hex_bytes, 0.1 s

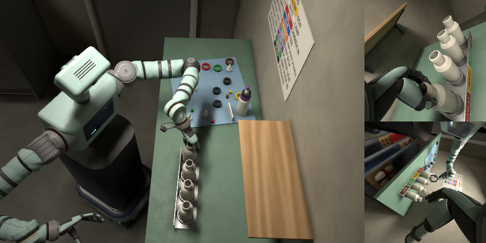R -306 1059 239, 76 53 -37, 44 0 90, 81, tips 13 -10 103, 18 89 104, 3 90 105. L 40 1147 630, 0 100 0, -76 0 65, 29, tips 12 -17 104, 21 -57 105, 5 -59 105. Base. Camera 1306, 0 83 55, 100 0 0

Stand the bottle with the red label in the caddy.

8008008008008008000008008008008008008008008008008008008008008008009B87FF81B8028037DF8017FA7EF802800800800
